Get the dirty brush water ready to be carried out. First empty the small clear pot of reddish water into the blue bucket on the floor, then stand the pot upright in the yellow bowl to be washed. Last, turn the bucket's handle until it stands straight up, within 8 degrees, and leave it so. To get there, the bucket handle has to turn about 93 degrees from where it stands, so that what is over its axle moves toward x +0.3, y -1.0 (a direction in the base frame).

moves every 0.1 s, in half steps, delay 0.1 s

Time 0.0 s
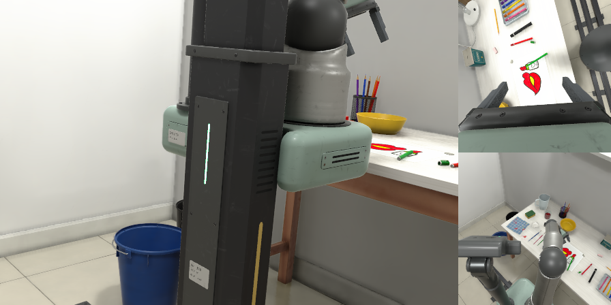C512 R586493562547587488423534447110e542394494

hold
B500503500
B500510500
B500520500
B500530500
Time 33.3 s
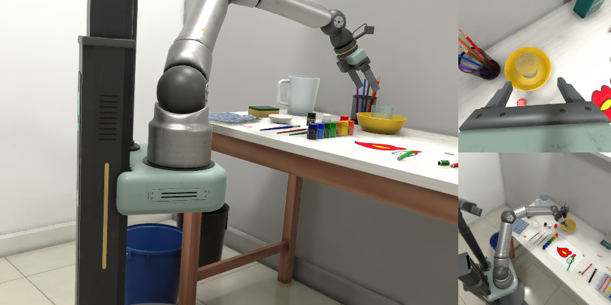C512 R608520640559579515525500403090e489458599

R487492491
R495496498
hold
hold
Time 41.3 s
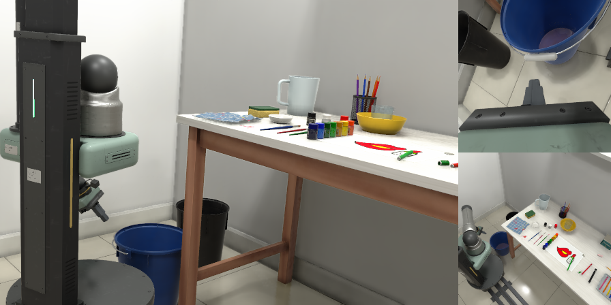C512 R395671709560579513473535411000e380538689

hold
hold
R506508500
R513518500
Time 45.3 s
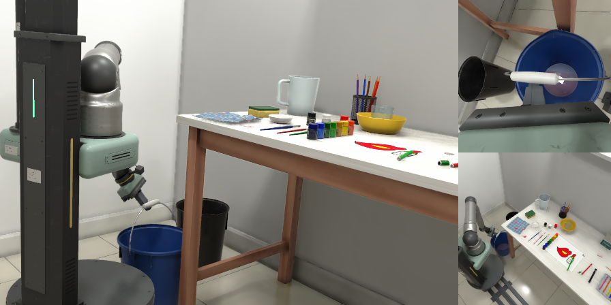C512 R440650689560579514474535410000e397514693

R518500491
R510500495
R505500497
hold
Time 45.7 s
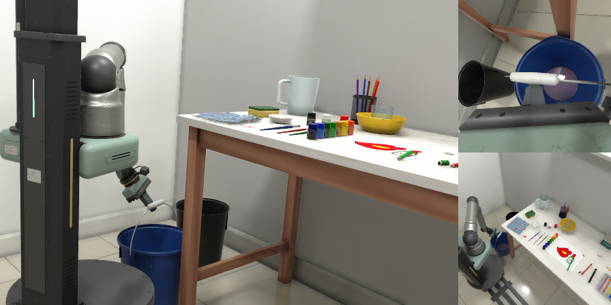C512 R443650688560579514474536410000e399515694

hold
R498500499
hold
hold
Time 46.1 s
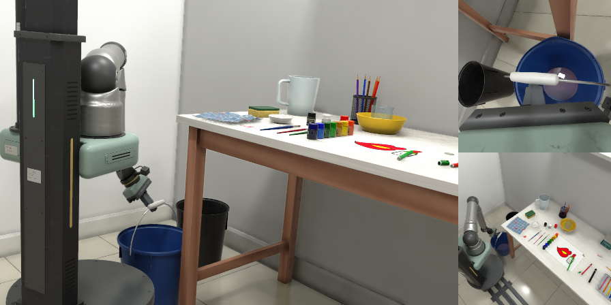C512 R443650688560579514474535410000e399515694

R493494502
R484486503
R473468506
R464450507
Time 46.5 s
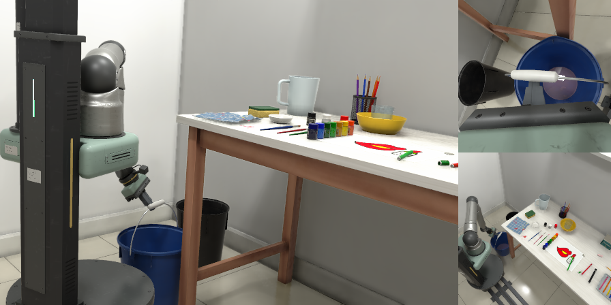C512 R441648688560579514474535410000e397511693

R461430502
R462418500500500500540
R467416497500500500540
R476420496500500500540e480418466
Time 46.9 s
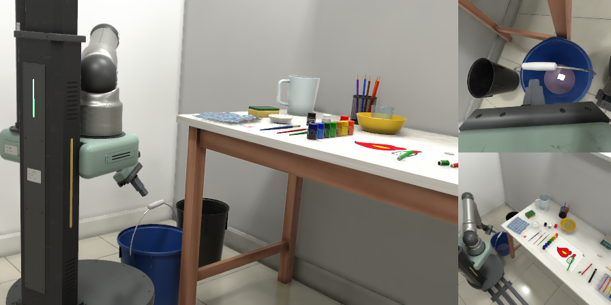C512 R432631689560579514474536410022e392493687

R485438495500500500533
R491462497
R496484499
hold
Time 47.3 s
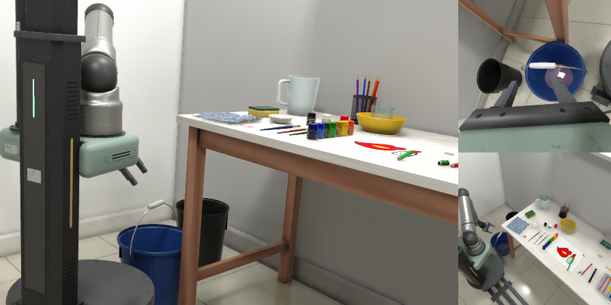C512 R429620688559579514474536410070e390483682

R500500500
hold
hold
hold
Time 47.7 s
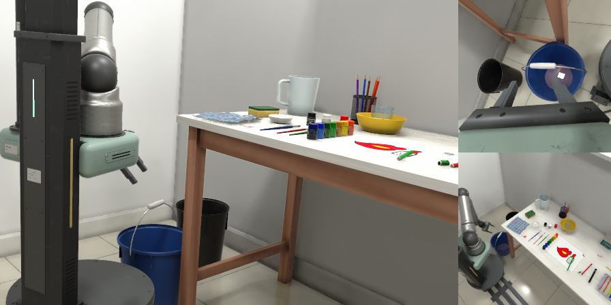C512 R429619688559579514474536410070e390483682

hold
hold
hold
hold
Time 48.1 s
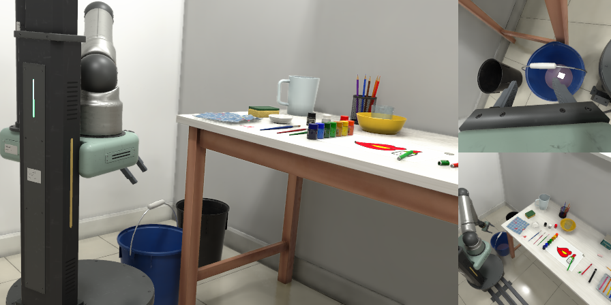C512 R429619688560579514474536410070e390483682

hold
hold
hold
hold
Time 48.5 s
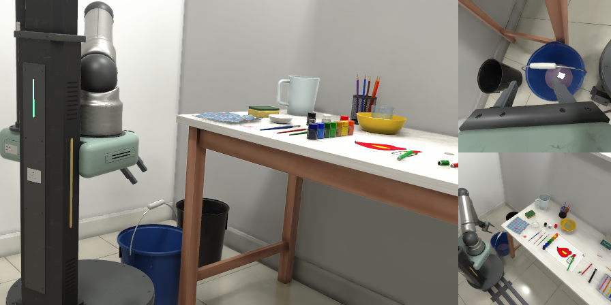C512 R429620688560579514474536410070e390483682

done
